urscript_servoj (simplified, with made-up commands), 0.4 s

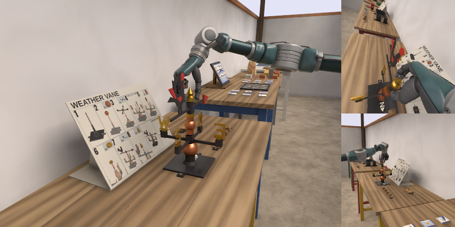R joints 96 15 -76 41 103 -72 -15, 721 -9 255, -14 14 -98, 72 70 0, 38, tips 15 20 125, 23 73 125, 6 73 125, -10 40 66, -21 39 59. Torso joints 609. Base. Camera 572 777 429, 26 -92 -28, -96 -26 -2
servoj([1.6752, 0.2643, -1.3319, 0.7189, 1.7973, -1.2553, -0.2651])
rq_move(154)
set_thumb([0.015, 0.020, 0.125])
set_index([0.023, 0.073, 0.125])
set_middle([0.006, 0.073, 0.125])
set_ring([-0.010, 0.040, 0.066])
set_little([-0.021, 0.039, 0.059])
set_torso([0.609])
set_base([0.000, 0.000, 0.0000])

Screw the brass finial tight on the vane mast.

servoj([1.7130, 0.3665, -1.4560, 0.9701, 1.6815, -1.1114, 0.1746])
rq_move(204)
set_thumb([0.016, 0.028, 0.124])
set_index([0.023, 0.068, 0.126])
set_middle([0.007, 0.068, 0.125])
set_little([-0.022, 0.040, 0.059])
set_torso([0.608])
set_base([0.000, 0.000, 0.0001])
